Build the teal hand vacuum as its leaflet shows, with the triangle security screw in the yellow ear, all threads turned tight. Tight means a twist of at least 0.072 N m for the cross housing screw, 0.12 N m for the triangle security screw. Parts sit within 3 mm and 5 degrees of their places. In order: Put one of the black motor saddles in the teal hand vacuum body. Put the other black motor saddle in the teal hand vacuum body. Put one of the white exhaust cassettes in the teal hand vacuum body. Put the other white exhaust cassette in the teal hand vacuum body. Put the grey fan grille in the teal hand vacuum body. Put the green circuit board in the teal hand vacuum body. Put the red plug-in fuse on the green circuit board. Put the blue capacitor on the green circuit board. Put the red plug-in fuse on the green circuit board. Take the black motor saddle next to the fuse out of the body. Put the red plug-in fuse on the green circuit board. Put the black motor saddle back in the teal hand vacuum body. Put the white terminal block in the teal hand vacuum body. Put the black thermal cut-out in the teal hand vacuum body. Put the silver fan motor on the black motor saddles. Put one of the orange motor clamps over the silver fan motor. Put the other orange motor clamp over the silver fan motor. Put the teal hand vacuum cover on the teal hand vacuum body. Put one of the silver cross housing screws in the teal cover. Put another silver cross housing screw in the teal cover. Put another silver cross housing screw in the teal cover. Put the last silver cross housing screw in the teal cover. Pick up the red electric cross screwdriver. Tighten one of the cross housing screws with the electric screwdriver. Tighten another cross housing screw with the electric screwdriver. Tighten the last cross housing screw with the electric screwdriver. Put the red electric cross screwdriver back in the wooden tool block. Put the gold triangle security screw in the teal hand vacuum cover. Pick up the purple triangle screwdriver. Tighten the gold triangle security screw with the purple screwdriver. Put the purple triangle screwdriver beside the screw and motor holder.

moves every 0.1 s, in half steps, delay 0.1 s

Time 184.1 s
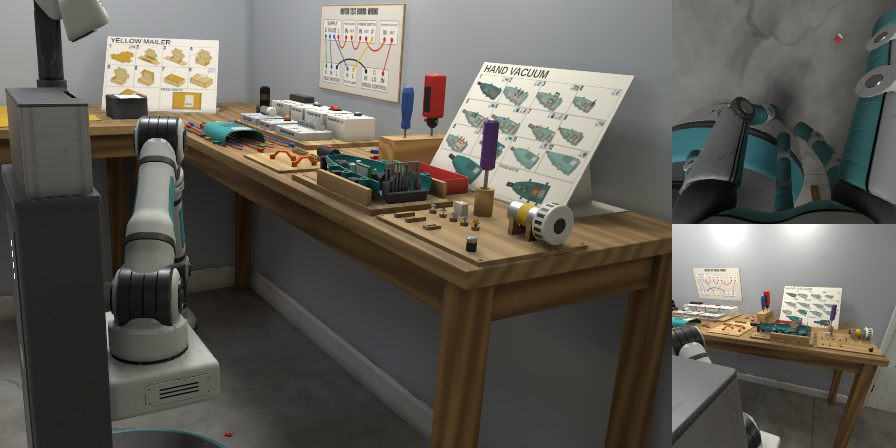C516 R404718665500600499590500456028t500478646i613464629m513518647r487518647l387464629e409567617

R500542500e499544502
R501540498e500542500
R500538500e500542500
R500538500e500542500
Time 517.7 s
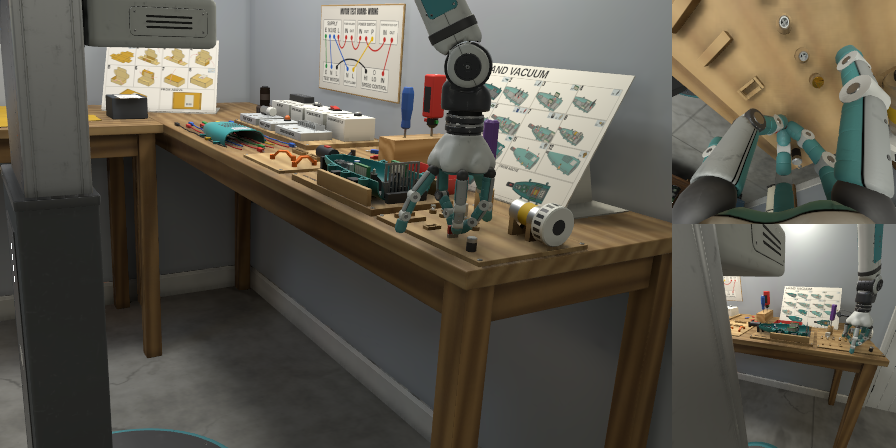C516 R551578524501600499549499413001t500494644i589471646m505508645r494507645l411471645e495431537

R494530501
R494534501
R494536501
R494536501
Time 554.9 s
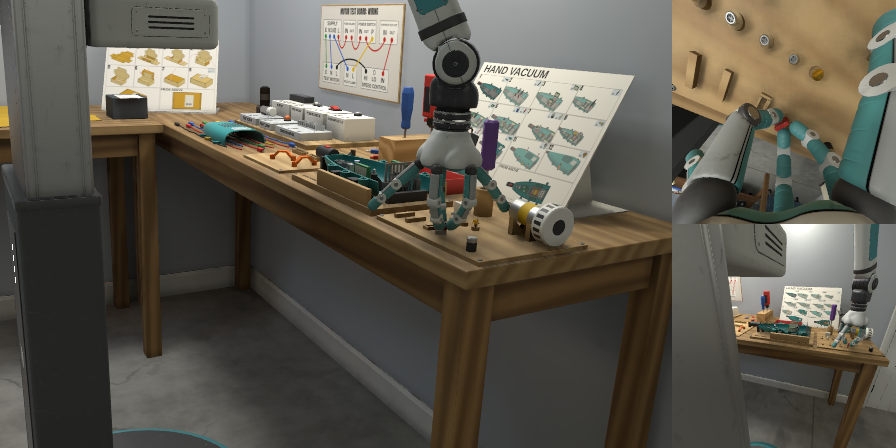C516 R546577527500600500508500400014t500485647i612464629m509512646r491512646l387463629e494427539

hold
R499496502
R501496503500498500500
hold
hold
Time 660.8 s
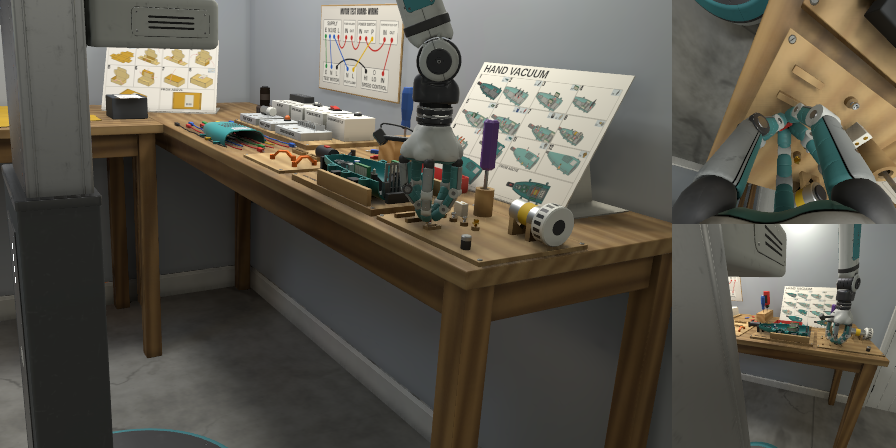C516 R541577541500600500599500511008t500493646i514495647m508512646r492512647l485495646e493424546

Rm495492495r506491495
Rl508504496
Rr504492495
Rm497493496
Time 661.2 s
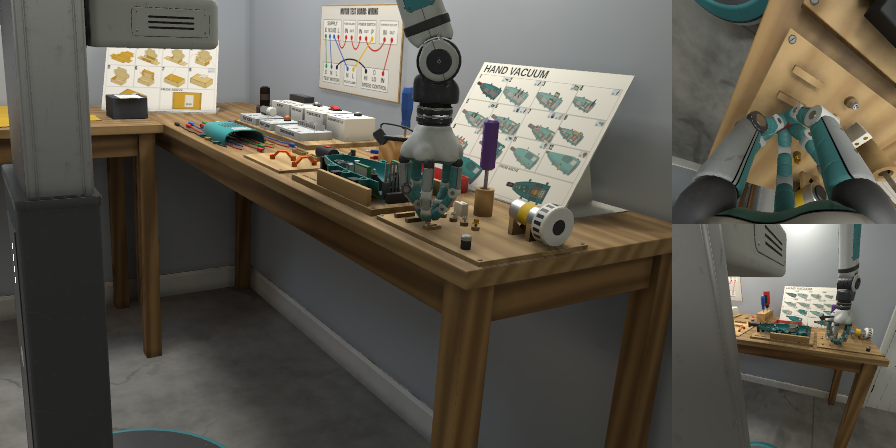C516 R541577541500600500599500511006t500493646i513495647m507511646r493511647l486494646e493424546

hold
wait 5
Rt500503499i495502498m499496498r502496498l504502498
Rt500499500i499500500m500499500r500499500l501500500
Ri501500500m500501500r500501500l499500500
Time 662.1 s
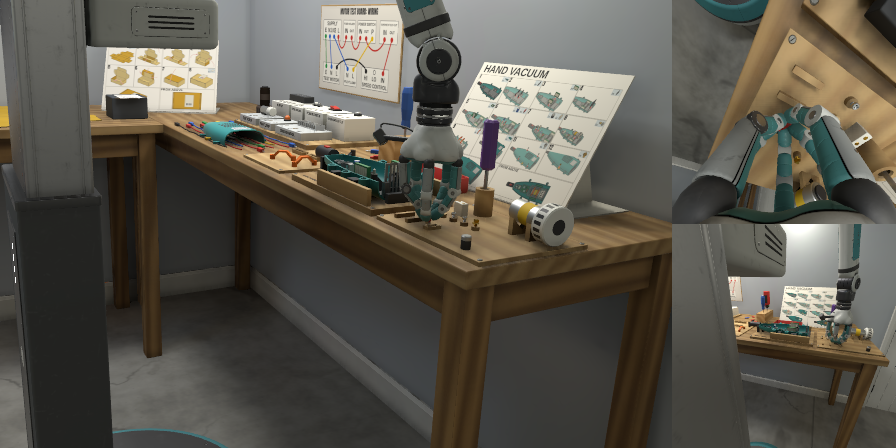C516 R541577541500600500599500511007t500493646i514495647m507511646r493511647l485494646e493424546

Rm500501500r499501500
Rt500499499i501500499m501501499l499500499
Ri501500499r499501499l499500499
Rt500494500i505499500m504504500r497504500l495499500
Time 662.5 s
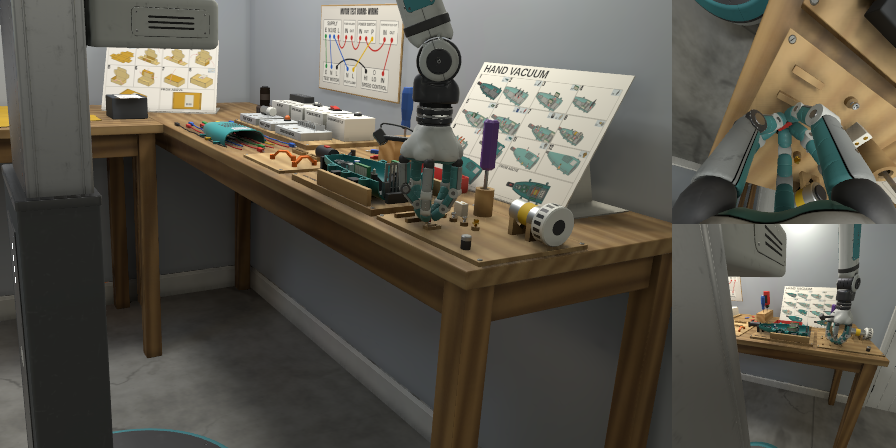C516 R541577541500600500599500511010t500491646i515494647m508513646r492512647l484494646e493424546

Rt500489501i508498500m506507501r494507500l492498501
Ri506498500m505506501r495505500l493499501
Ri503499500m503503500r497502500l496499500
Rt500497500i500501500m501500500l500501500
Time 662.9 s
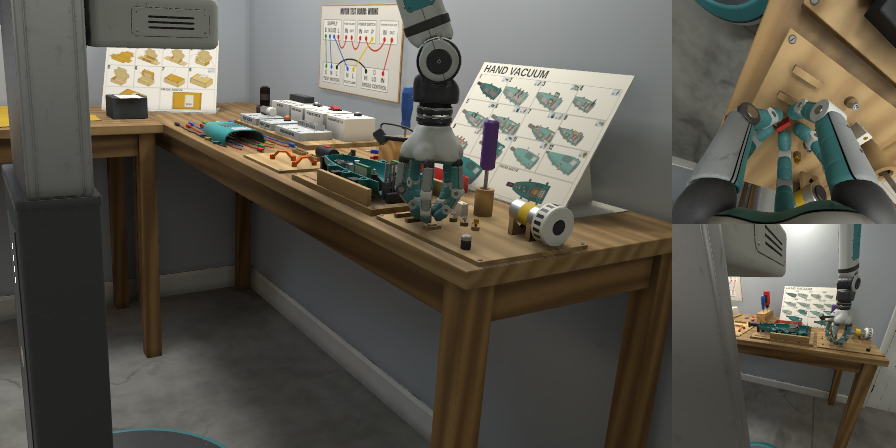C516 R541577541500600500599500511026t500481647i521493646m513518646r488518646l477492647e493424546

Ri498501500m499499500
Rl502501500
Rl503501500
hold
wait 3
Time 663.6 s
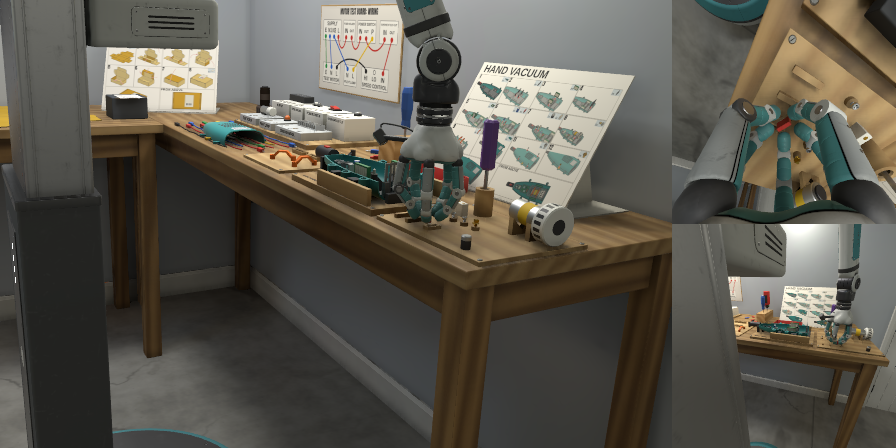C516 R541577541500600500599500511026t500479647i520494646m512517646r487517646l480494647e493424546

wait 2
Rt500503500i497501500m498497500r502497500l504501500
R498496499t500505500i496501500m498496500r503496500l505502500
Ri496501500m497496500l505502500
Rt500505500i495502500m497496500r503496500l506502500
Rt500505500i495502500m497496500r503496500l506502500
Rt500505500i495502500m497496500r503496500l501500499
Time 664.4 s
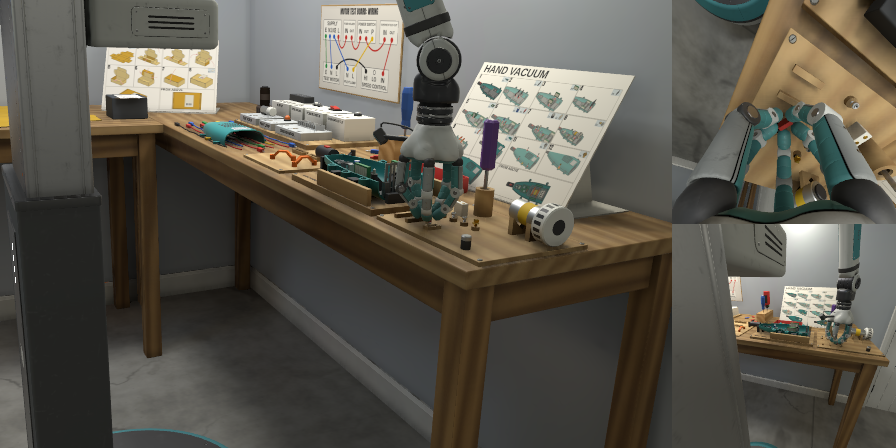C516 R542577541500600500599500511016t500485647i516495647m509513647r490513647l485495647e493424546

Rt500505500i500500499m500499500r500500499
Rt500505500m500500499
Rt500505500i501500499l501501499
Rt500505500
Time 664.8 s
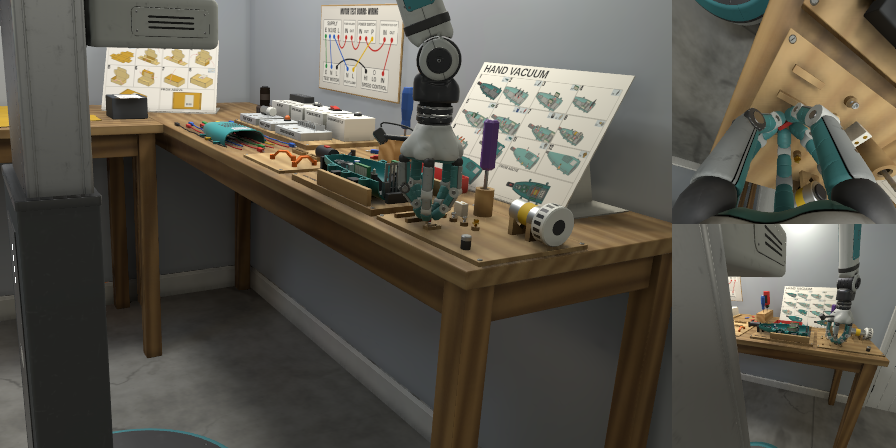C516 R541577541500600500599500511011t500491647i515494647m509513647r491513646l485495647e493424546

Rt500502498i496502498m498496498r502497498l504502498
Rt500504497i492503496m495492496r505493497l508503496
Rt500505496i490504495m494490495r506491495l510503495
Rm495492496r505492496
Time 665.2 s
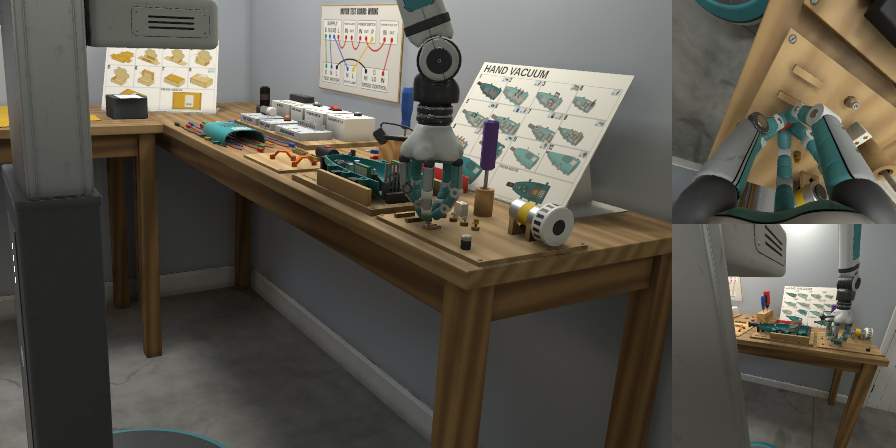C516 R541577541500600500599500511008t500493646i514495646m508511646r492512646l486495646e493424546

Ri492504496r503493496
hold
R497496501
hold
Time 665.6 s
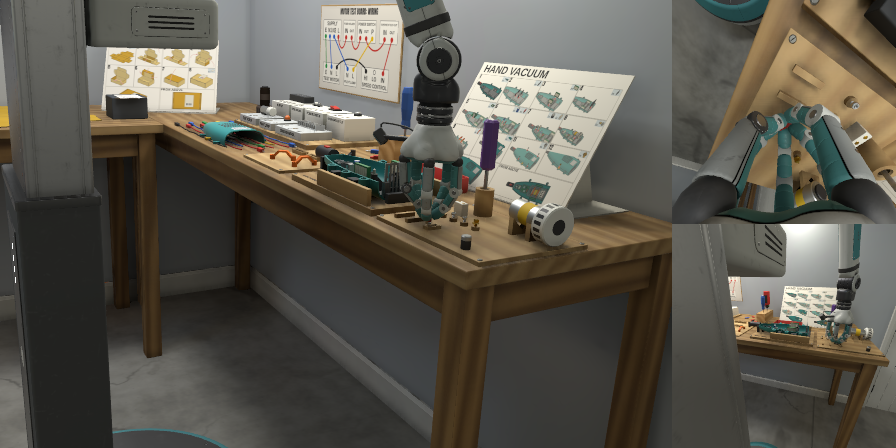C516 R541577541500600500599500511007t500493646i514495646m508511646r492512646l486495646e493424546

R499494502
R500490500
R498486499
R496484500
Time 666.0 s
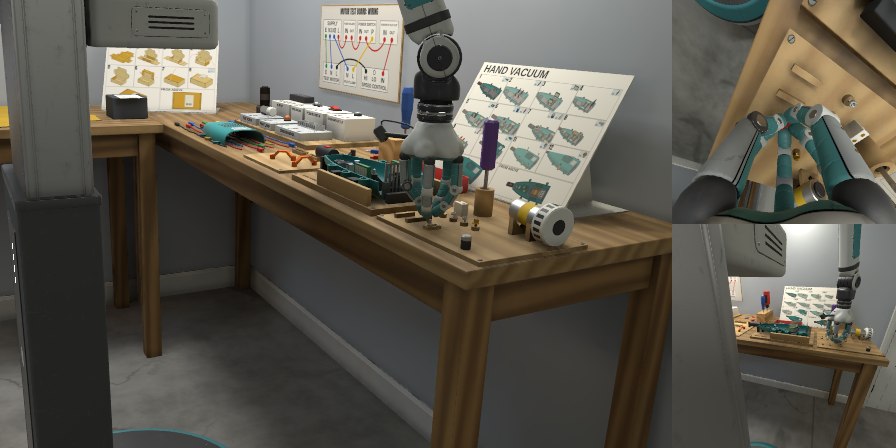C516 R542575541500600500599500511007t500493646i514495646m508511646r492512646l486495646e493423546

R497484501
hold
R498496499
hold
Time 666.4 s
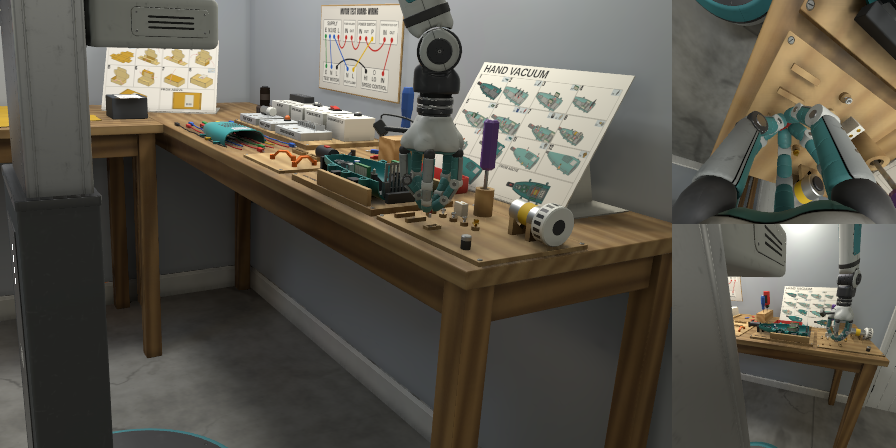C516 R541573541500600500599500511007t500493646i514495646m508511646r492512646l486495646e492421546

hold
R498492499500492500500
R498490499500484500500t500504497m496492495r502493496
R498490499500478500500
R499494497500472500500
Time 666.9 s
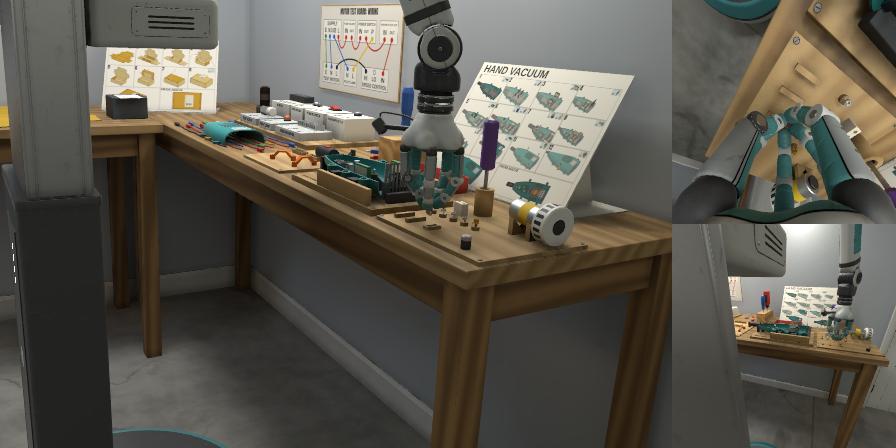C516 R541572540500600500598500521007t500493646i514494646m507511646r492511646l486495646e491420546

R500496496500466500500
R500496496500464500500
R500496496500464500500
R500498496500464500500
